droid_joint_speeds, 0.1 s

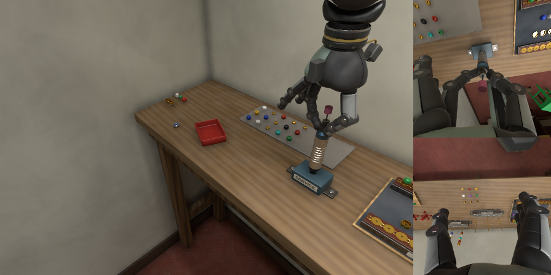R joints -25 128 15 103 -67 30 33, 476 -467 257, 0 0 -100, 0 100 0, 126, tips 0 -75 145, 23 74 147, 0 74 147, -23 74 147. L joints 109 1 -127 68 -62 31 -130, 625 34 155, 0 0 -100, -31 -95 0, 8, tips 0 15 144, 23 -92 138, 0 -11 146, -23 -92 138. Torso joints 787. Base. Camera 220 -122 442, 50 61 -61, 74 -67 -7

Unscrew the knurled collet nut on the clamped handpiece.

[0.00, 0.00, 0.00, 0.00, 0.00, 0.00, 0.01, 0.00, 0.000, 0.000, 0.000, 0.000, 0.000, 0.000, 0.000, 0.000, 0.000, 0.000, 0.000, 0.000, -0.13, 0.06, 0.25, -0.11, -0.27, -0.17, 1.10, 1.00, 0.000, 0.000, 0.000, 0.000, 0.019, 0.013, 0.000, 0.000, 0.000, 0.000, 0.019, 0.013, 0.000, 0.000, 0.000, 0.00]
